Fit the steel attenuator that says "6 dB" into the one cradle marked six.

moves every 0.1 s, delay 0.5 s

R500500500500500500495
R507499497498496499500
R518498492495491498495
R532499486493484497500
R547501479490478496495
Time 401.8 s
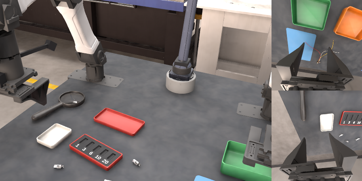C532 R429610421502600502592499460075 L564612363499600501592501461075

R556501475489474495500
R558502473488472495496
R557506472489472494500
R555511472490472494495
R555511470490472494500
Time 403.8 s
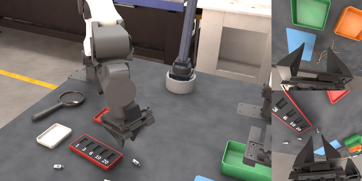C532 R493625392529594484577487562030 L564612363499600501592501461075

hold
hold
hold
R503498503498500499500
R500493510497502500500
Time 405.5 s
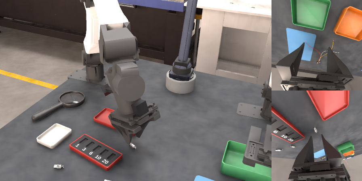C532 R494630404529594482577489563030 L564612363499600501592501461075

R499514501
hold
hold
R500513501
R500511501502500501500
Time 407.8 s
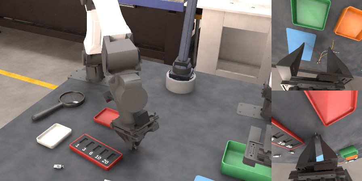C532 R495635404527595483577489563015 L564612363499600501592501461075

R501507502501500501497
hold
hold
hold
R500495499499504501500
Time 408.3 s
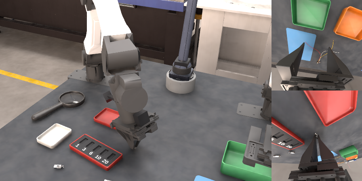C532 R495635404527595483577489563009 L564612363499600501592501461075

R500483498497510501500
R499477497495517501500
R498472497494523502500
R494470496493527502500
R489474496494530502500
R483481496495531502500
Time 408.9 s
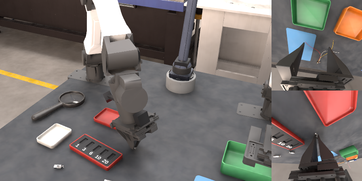C532 R495635404526595483578489561008 L564612363499600501592501461075

R479487496496532502500
R477490496495532502500
R475491495494533502500
R475491494493533502500
R476492493493533502500
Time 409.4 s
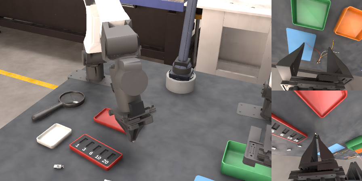C532 R493627402518594472592494539008 L564612363499600501592501461075

R476492492492533502500
R475493493492534502500
R475494494492534502500
R475494494493533502500
R475497495493533503500
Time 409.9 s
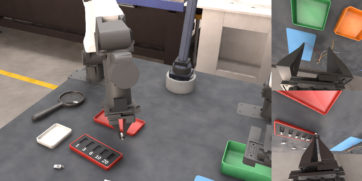C532 R485626402504594465600498506008 L564612363499600501592501461075

R474500496495533503500
R474508499497533504500
R475514501498532504500
R479520501499527504500
R484524501500520503500
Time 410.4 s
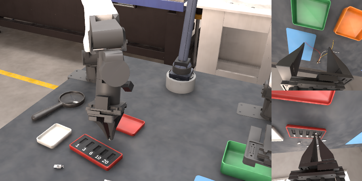C532 R477626401488592462596500472008 L564612363499600501592501461075

R490523502500513502500
R493517500
hold
R496507497499504501500
hold
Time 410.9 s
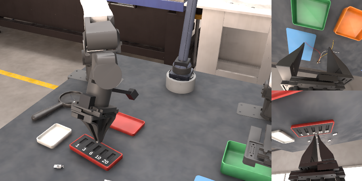C532 R471628400474590464582501443008 L564612363499600501592501461075

hold
hold
hold
hold
R495512501502503502500
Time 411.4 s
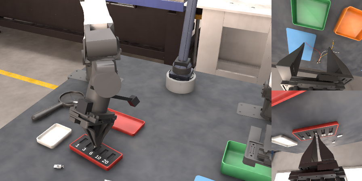C532 R470630400472589465579501439008 L564612363499600501592501461075

R494516502503504503500
R494518503504504503500
R494518503
hold
R496512502
R499505502501498502500
R503498502500494503500
R503496502501492504500
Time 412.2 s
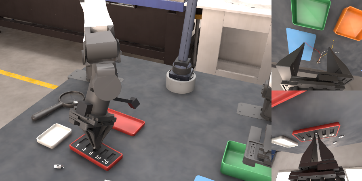C532 R470632400470589467578503438008 L564612363499600501592501461075

R502496502501491504500
hold
R501497502
hold
hold
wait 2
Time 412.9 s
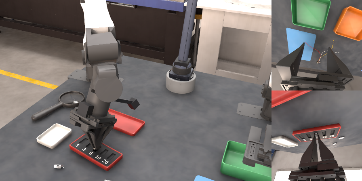C532 R470632400470589466581505442008 L564612363499600501592501461075

hold
R500497501499499501506
R499495500
R500484498498500500500
R501470497497500500500
R501456498
R501444499496500500536
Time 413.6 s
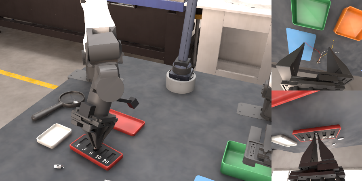C532 R470632401470589466582506443008 L564612363499600501592501461075

R500442503
R499451510497500500500
R499467514
hold
hold
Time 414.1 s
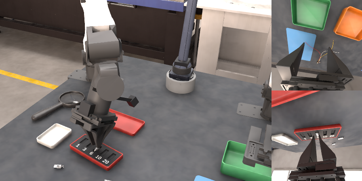C532 R470628400470589466582506443025 L564612363499600501592501461075

hold
hold
hold
hold
hold
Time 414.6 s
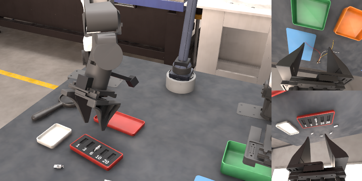C532 R470615402471588463582504443050 L564612363499600501592501461075

hold
hold
hold
hold
hold
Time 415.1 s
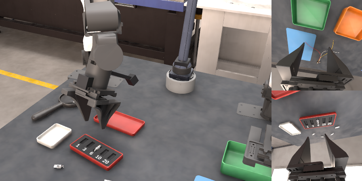C532 R470616403470589465582505444050 L564612363499600501592501461075

hold
hold
hold
hold
hold
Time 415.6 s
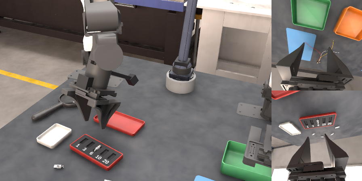C532 R470616403470589465582505444050 L564612363499600501592501461075

done
